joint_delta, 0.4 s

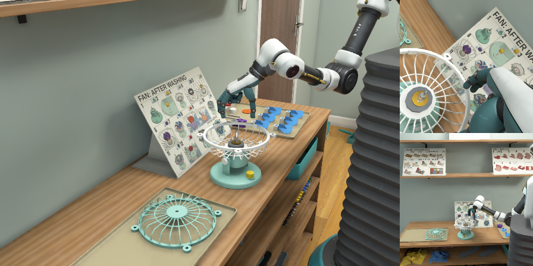R joints 20 4 94 -20 -84 39, 524 -326 193, 2 0 -100, 73 -68 2, 80, tips 15 -2 124, 24 92 125, 6 94 125, -10 40 66, -22 39 60. Torso joints 455. Base. Camera 1295 485 627, -55 -73 -41, -79 61 -2

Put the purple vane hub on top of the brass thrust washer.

R376641591597474615496t500503500i499500500m500498500r500500501l501500500 B500500500
